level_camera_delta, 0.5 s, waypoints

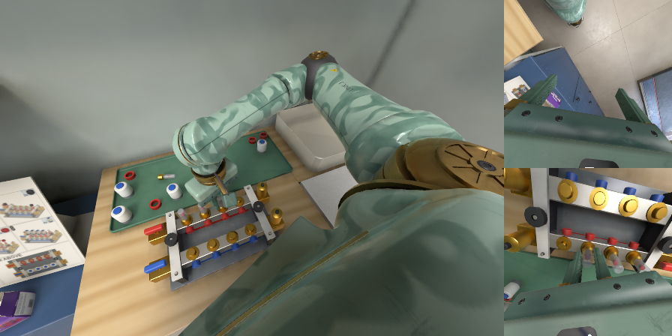R -85 409 227, 2 100 1, -68 2 -73, 22. L -446 288 -273, -1 100 0, -31 0 -95, 110. Base. Head -42 50. Camera 1411, 0 77 64, 100 0 0

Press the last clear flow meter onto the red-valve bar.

R469452524507484509503 L500500500 B500500500
